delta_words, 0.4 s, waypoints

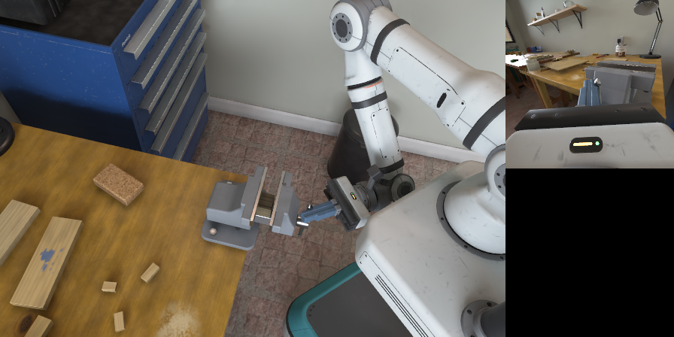R 152 714 391, -93 -1 -37, -37 -1 93, 0. Camera 823, 4 81 58, 100 -5 0

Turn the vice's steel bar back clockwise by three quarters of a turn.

R right 5 away 3 tipaway 0
